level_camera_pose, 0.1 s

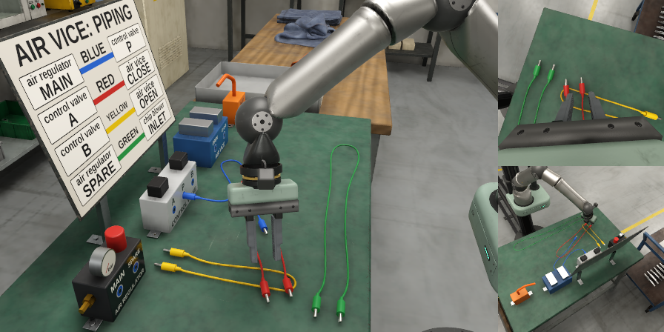R 30 495 554, 6 93 -37, -99 0 -15, 28. Camera 567, 0 50 86, 100 -1 0
R507624389506593463401500485028

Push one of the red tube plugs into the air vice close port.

R507625388
